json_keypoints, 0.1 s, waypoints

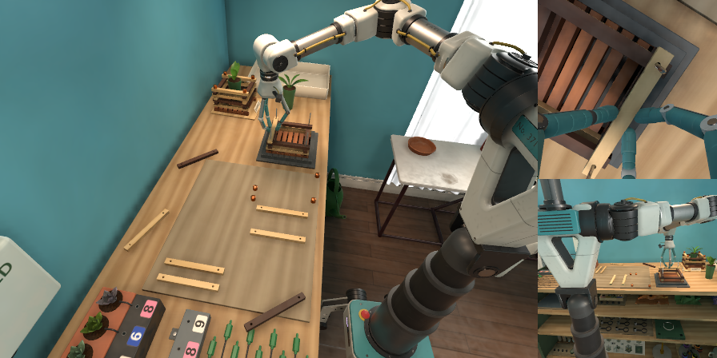R 524 -496 82, -8 -3 -100, 100 -6 -8, 17, tips 0 -17 200, 11 8 198, -11 8 198. Base. Camera 461 407 721, 5 -70 -71, -99 -10 3
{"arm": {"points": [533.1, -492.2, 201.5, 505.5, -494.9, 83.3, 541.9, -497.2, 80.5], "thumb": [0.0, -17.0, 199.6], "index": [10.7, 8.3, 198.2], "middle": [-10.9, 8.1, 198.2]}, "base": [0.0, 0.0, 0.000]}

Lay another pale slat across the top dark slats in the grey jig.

{"arm": {"points": [533.0, -491.9, 201.6, 512.6, -495.2, 82.9, 534.5, -496.8, 81.2], "thumb": [0.0, -14.0, 198.6], "index": [9.7, 6.3, 197.2], "middle": [-9.9, 6.1, 197.2]}, "base": [-0.1, 0.1, 0.000]}
